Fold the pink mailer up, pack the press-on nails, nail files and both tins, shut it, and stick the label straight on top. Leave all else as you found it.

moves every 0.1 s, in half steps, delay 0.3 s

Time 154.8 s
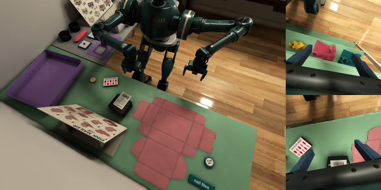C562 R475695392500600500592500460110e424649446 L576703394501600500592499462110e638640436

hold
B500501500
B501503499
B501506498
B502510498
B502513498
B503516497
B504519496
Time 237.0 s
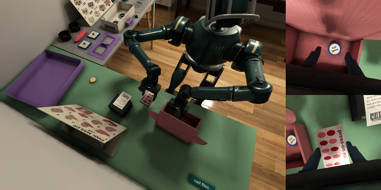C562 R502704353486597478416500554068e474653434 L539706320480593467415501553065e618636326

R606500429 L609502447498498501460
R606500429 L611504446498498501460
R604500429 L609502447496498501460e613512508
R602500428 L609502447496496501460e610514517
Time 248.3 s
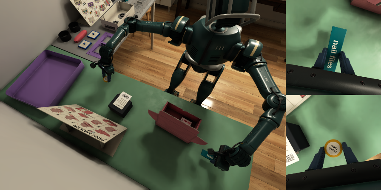C562 R430704391479596480430499572046e472656470 L589717267488599507548500588033e645651318

R611500444503492497500
R613500445505494496500
R613500445503494497500e501488433
R611502446503492495500e504488430
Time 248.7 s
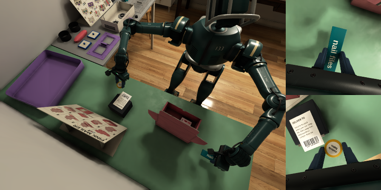C562 R455704378482597482426499567046e471655464 L589717267488599507548500588033e645651318

R611500446503492495500e510490420
R611502446503494497500e513492419
R611500446503494497500
R611500446503494497500
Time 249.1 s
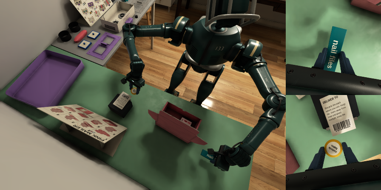C562 R479704366485598483423499564046e471653450 L589717267488599507548500588033e645651318

R611500446503492497500
R609500447503492497500
R611500446503494497500
R611500446503494497500
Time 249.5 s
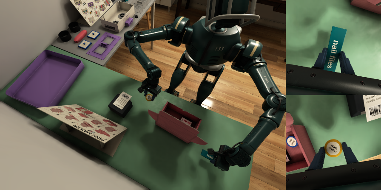C562 R504704353488598485420499560046e475652430 L589717267488599507548500588033e645652318

R607502445501492498500
R597506448501494498500e566492428
R567510459501496498500e552496449
R538512472e533506469
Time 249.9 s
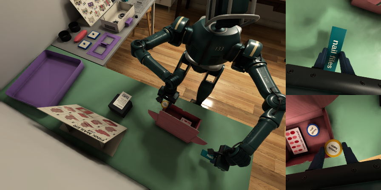C562 R528704341491599488417499556046e486651410 L589717267488599507548500588033e645652318

R515510487
hold
hold
hold
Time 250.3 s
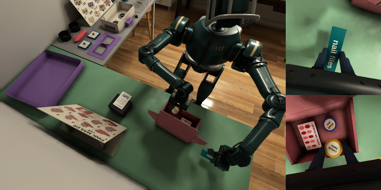C562 R541706333493599489415500553046e497651397 L589717267488599507548500588033e645651318

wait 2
R497528497
R496560495 L501498502
R494586493 L505486509
R494592495 L511468522
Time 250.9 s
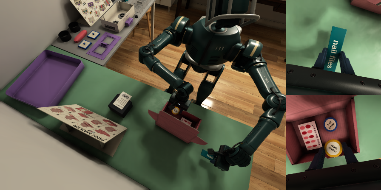C562 R541706333493599488415500553046e498652397 L589717267488599507548500588033e645652318

R498572499 L521446542
R499544498500500500513 L528436560
R500520500 L534448578502502499500
L526468586502504499500
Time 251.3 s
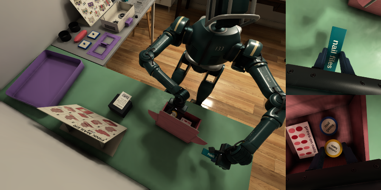C562 R540723331493599489415500553046e498660396 L590714269488599506548500588033e649649318

L496484585502504499500
R500496500 L461492578502504499500e501484504
R500480500 L429496571502504499500e465480496
R500458500 L411498564e441482490
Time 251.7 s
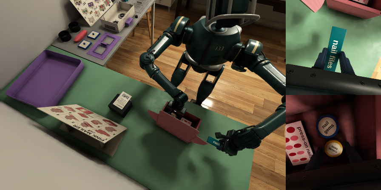C562 R540729331493599489415500553059e498663396 L597703285488599506550501587033e665643322

R501428504 L404498562e428486490
R503406510 L403498560501502502500e425488493
R494404521499500502500 L403498560
R476416532497500503500 L403498560
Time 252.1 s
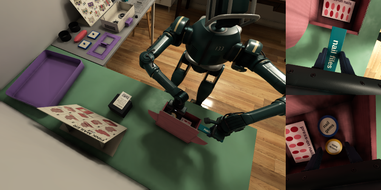C562 R540725331493599489415500553059e498661396 L583702301489599507552500586033e659639321

R447442545495500504500 L406500557
R422462554491500505500 L414504548498502501500
R411472560489500505500 L436508531
R408476561492500507500 L463512515
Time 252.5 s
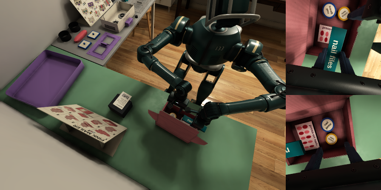C562 R538705336491599487415500553059e494651400 L562701314489599508552499585033e641637321

R409476560492500507500 L485510505501500502500
R415478557492500507500
R434482545493500504500
R457488530495500504500
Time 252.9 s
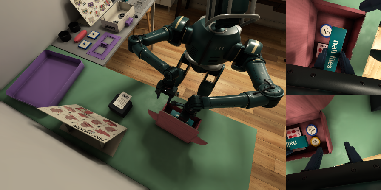C562 R520698349487597480415500553059e481648419 L548703322489599507553500585033e627638323

R477494513
hold
R500500500
hold
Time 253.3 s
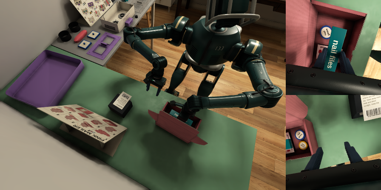C562 R505694359484595474415500553059e474649436 L548703322488599507553500585033e627638323

L499504498
L499528496e496506499
L497558497
L497582497
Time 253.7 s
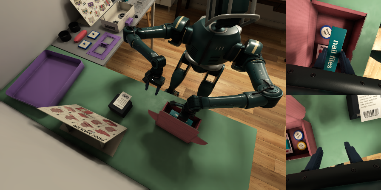C562 R504693359483595474415500553059e473649437 L548703322488599507553500585033e627638323

L499592496
L499574498
L500546500498500501513
L500520500
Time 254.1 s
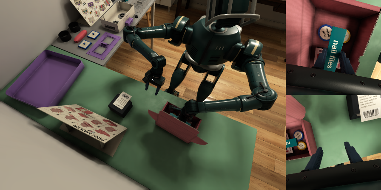C562 R504693359483595474415500553059e473648437 L547717321489599508553499585033e625643322

L500506500
hold
hold
hold
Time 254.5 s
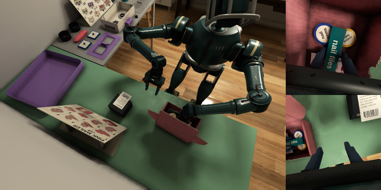C562 R504693359483595474415500553059e473648437 L547726321489599507553500585046e624649321

R501498496498486501500 L500478500
R502494491497468503500e497498511 L502452499
R502488487495446506500e495500518 L505422503
R505484482492428507485e494504523 L511402503
R506482479491420505500e494506523 L527402494499500502500
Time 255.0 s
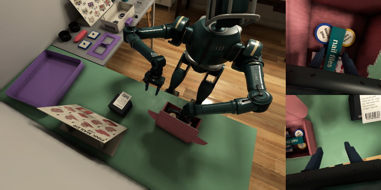C562 R504693359485595472412500547059e473649437 L547723321488599507553500585046e624648321

R506482479492420507500 L546412478497500503500
R509482481490420507500 L565426460495500506500
R509482483490418507500 L575434444493500506500e587472503
R508482485490418507500 L582438438492500507500
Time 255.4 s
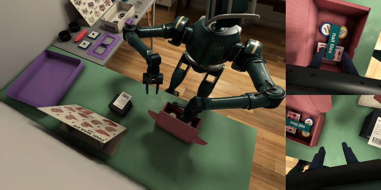C562 R505690355498593462400496495044e472649441 L552703320487599506553502585046e630638322

R507482481490420507500 L580440439492500507497
R497484470492430507500 L570444435493500506500
R486482454493444506500 L554448430495500506500
R470480428497466503500 L517456418495500504500
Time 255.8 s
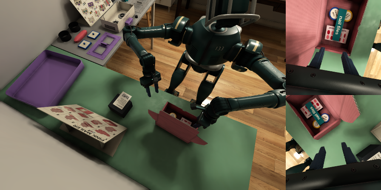C562 R507686351517590461421489439044e472651442 L568688308481598500553510584046e648633322

R458482408 L484468413
R461486418498498501500 L471482429
R472490442 L475488451
R485492471 L486492475
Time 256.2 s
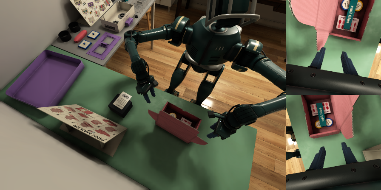C562 R502682339528590466447485417044e475652431 L576677291477597496552516584043e657632323

hold
hold
hold
hold
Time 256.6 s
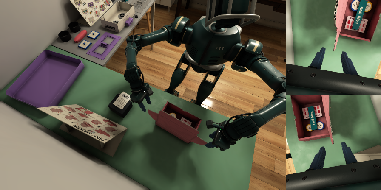C562 R497680328528590466447484416044e480651419 L572675282477597496552515584043e647633322

hold
R499500498
R498500499
hold
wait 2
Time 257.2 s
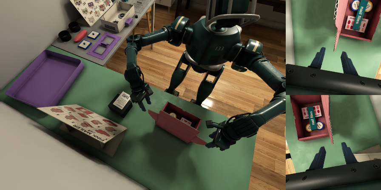C562 R497680328528590465447484417044e480650419 L572675282477597496552516584043e647633322

R508526493516500491486 L494528502514500492487
R517550489528498483478 L491554505526500484479
R519556486521498487500 L491560505521500487500e452520493
R516542489507500496471 L493546504507500496467
R512520497 L497522505
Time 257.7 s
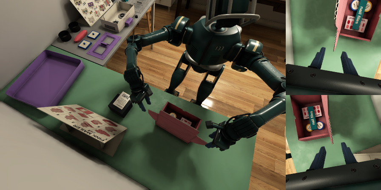C562 R498682328530590469447489416038e481651417 L572677282479598500552511584042e644633322

R504508499 L499510502500500500500
hold
L500500500
hold
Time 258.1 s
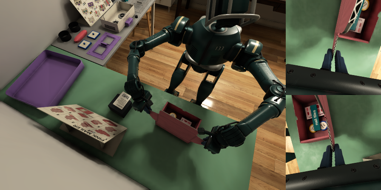C562 R501691325536591478447500415004e485654411 L570687283485598509553500585006e638637321

R500502500500504500500e497492505 L500500500500496500500
R505502509498520501500 L504502507498480501500
R511502517496540501500 L510502518495462504500
R521504523496560501500 L510502528493440506500
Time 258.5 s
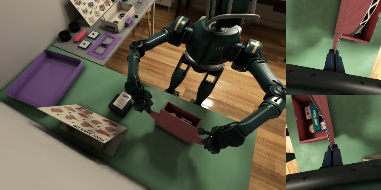C562 R501691325536591478447500415002e484654411 L570687283485598509553500585002e638637321

R529506527494576502500 L510504533494424508500
R532508522496572499500 L503504532495428510500
R527508513498560499500 L499504525497438509500
R523508508498554499500 L494504521498446507500e511480509
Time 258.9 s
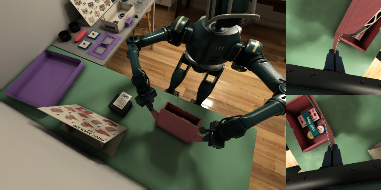C562 R504691329524590463421496439002e479653420 L572687288482598500520503598002e646635321

R523508506498552499500 L493504519496450507500e507476510
R528510502495560497500e512496476 L489504520495440510500
R534514496493574496500e522502454 L482506524494426514500
R536516487490582495500 L476508524492418517500
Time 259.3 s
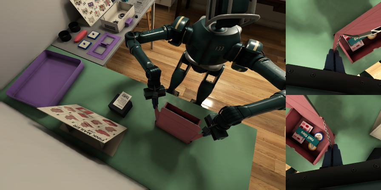C562 R510692332504587451402493481002e477650427 L572688294479597489474505597002e653631323

R534516480488584493500 L470508519493416519500
R527516477484574496500 L470510511492426521500
R517518480481552499500 L476512505489450520500
R506524486477528507500 L488516502480474518500
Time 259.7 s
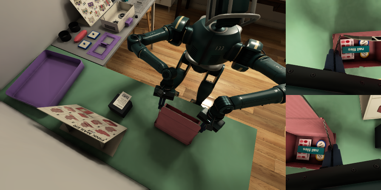C562 R517693331477583448407497536002e481649418 L568689299480595475426503568002e652626325

R500532492472510517500 L499524502470492519500
R496538499468498524500 L503532503464504519500e519520492
R490540501471490528500 L505534503463512515500e523538485
R488536502475486528500e492520509 L506530500465516510500e523550481
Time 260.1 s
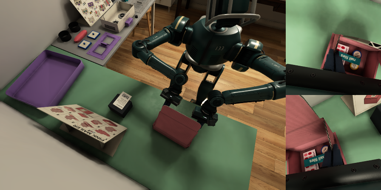C562 R521696327458571444423505564002e488651407 L564693300476587457409495541002e647623326

R486530502483482528500 L508524498470520503500e524546482
R488522502492484521500 L507516496479518498516e516528491
R492514500499492511500 L502508499489510499500
hold
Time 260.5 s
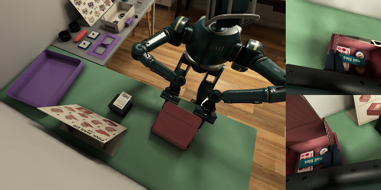C562 R519703328452547426417503556002e486656409 L566700300463569438413498550002e652630324

hold
L508490506
L523470527
L538462528
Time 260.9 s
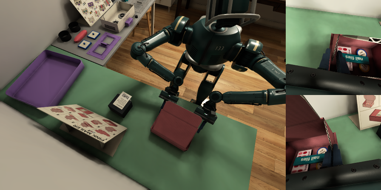C562 R519705328454542422414498550002e485657410 L566701300459564435417502555018e654634322

L546474501
L555482473501500498500e577524515
L567482459504504493500e599536523
L563472465508516483540e586524531
